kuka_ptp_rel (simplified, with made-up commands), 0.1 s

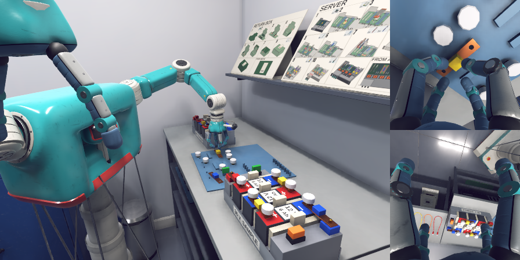R joints 122 88 -87 89 -61 115 121, 388 -419 1275, -1 0 -100, 0 100 0, 126, tips 0 -73 123, 72 0 123, 0 72 123, -72 0 123. L joints 88 84 -104 112 -85 63 -21, 406 393 918, 0 1 -100, 44 -90 -1, 29, tips 0 21 123, 21 0 123, 0 -21 123, -21 0 123. Torso joints 461. Base. Camera 587 -578 1341, -27 91 -32, 96 27 -7

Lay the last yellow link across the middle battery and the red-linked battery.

R: PTP_REL {A1 -0.04, A2 -0.03, A3 -0.02, A4 -0.08, A5 -0.03, A6 -0.02, A7 -0.07}
L: PTP_REL {A1 -0.04, A2 -0.14, A3 -0.01, A4 -0.06, A5 -0.03, A6 -0.04, A7 0.09}
L: GRIP(29.0)
